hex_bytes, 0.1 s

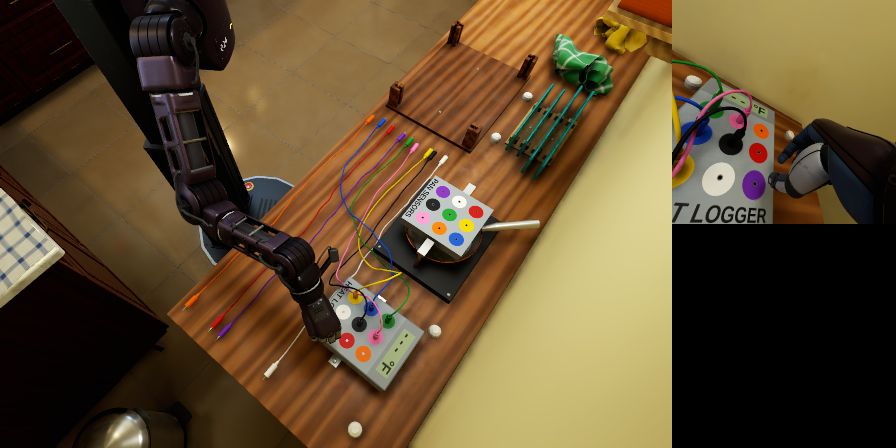R -24 837 184, 5 100 -8, 46 -9 -88, 6, tips 13 26 104, 13 53 105, 5 37 62, -9 33 55, -18 33 50. Base. Camera 942, -1 89 46, 100 2 0

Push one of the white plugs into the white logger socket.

7787D98377FD742790E40800800800800800800800800800800800800800800800800800800
